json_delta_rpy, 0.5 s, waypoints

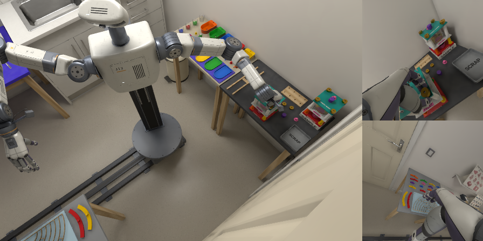R 390 -487 405, 0 0 -100, 100 0 0, 96, tips 15 -12 123, 21 106 124, 4 106 125, -13 107 122, -28 104 102. L 389 689 164, 0 0 -100, 28 -96 0, 22, tips 15 -26 125, 23 -64 126, 6 -61 125, -10 -40 66, -22 -40 59. Base. Camera 891 59 1276, -46 9 -88, 30 95 -6

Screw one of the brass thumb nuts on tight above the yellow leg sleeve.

{"right": {"position": {"x": -0.1, "y": -0.1, "z": 0.0}}, "left": {"position": {"x": 1.1, "y": 1.8, "z": 0.2}, "rotation": {"roll": -0.2, "pitch": -0.4, "yaw": -56.5}, "grip": 0.03, "thumb": {"thumb_x": 1.1, "thumb_y": -12.9, "thumb_z": -3.1}, "index": {"index_x": -0.6, "index_y": 7.8, "index_z": -1.8}, "middle": {"middle_x": 0.2, "middle_y": 4.1, "middle_z": -1.7}, "ring": {"ring_x": 0.0, "ring_y": 0.0, "ring_z": -3.0}, "little": {"little_x": 1.0, "little_y": 0.0, "little_z": -3.0}}, "base": {"forward": 0.1, "left": 0.0, "turn_left": 0.0}}
